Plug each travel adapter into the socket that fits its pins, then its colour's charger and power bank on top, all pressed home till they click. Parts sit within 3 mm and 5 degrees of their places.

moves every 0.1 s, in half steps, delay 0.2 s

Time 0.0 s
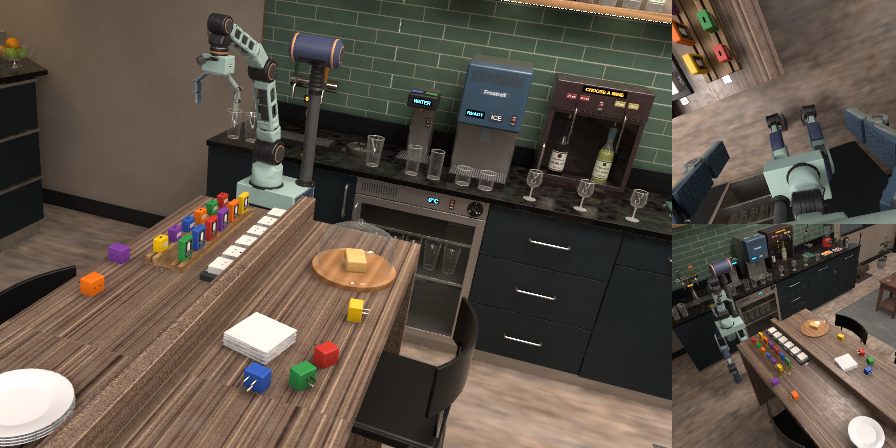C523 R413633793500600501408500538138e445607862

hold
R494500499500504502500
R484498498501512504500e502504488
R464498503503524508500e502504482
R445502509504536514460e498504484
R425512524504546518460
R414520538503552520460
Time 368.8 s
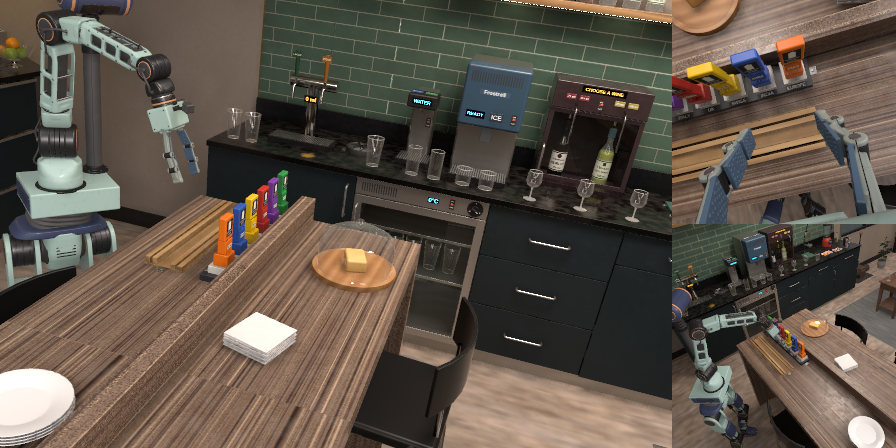C523 R415646653533594490471500404080e316568704

hold
hold
hold
hold
hold
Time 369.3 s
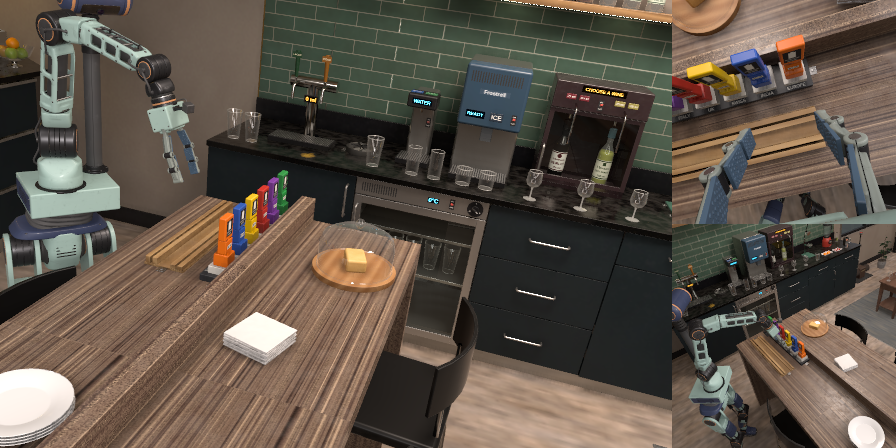C523 R415646653534594490471500404080e316568704

done
